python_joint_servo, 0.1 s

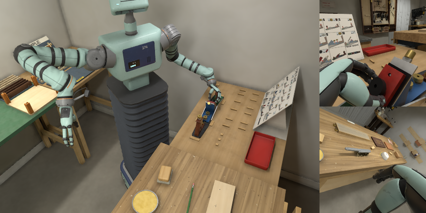R joints 30 114 -28 118 -122 73 -137, 395 -466 421, 0 0 -100, 87 -50 0, 81, tips 13 -10 103, 18 89 104, 3 90 105. L joints -37 23 25 97 116 -54 -18, 214 431 73, 36 -61 -71, -92 -37 -14, 28, tips 11 -18 104, 21 -61 105, 6 -58 105. Torso joints 432. Base. Camera 1144 -491 1081, -68 37 -63, 51 86 -5
right.servo_j([0.525, 1.983, -0.485, 2.055, -2.123, 1.279, -2.383])
right.gripper.move(0.081)
right.move_thumb(0.013, -0.010, 0.103)
right.move_index(0.018, 0.089, 0.104)
right.move_middle(0.003, 0.090, 0.105)
left.servo_j([-0.641, 0.402, 0.431, 1.694, 2.026, -0.947, -0.318])
left.gripper.move(0.028)
left.move_thumb(0.011, -0.018, 0.104)
left.move_index(0.021, -0.061, 0.105)
left.move_middle(0.006, -0.058, 0.105)
torso.move(0.432)
base.move(0.000, 0.000, 0.000)

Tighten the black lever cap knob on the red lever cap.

right.servo_j([0.527, 1.979, -0.481, 2.053, -2.125, 1.288, -2.389])
left.servo_j([-0.722, 0.472, 0.329, 1.882, 1.473, -0.738, 0.487])
left.gripper.move(0.034)
left.move_thumb(0.012, -0.014, 0.104)
left.move_index(0.021, -0.065, 0.105)
left.move_middle(0.006, -0.061, 0.105)
torso.move(0.431)
